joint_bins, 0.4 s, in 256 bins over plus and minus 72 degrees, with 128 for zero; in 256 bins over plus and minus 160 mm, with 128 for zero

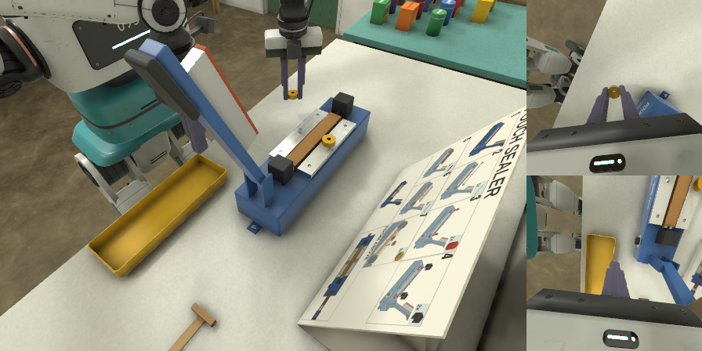R joints 136 18 -120 106 -49 70 -25, 383 -56 956, 0 0 -100, 100 7 0, 0. L joints 121 69 -119 130 99 -84 10, 340 282 864, 0 0 -100, 74 68 0, 26. Torso joints 269. Camera 804 -300 1385, -48 46 -75, 74 67 -6

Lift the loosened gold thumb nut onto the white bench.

128 128 128 128 128 128 128 1 125 144 123 136 116 127 66 0 127
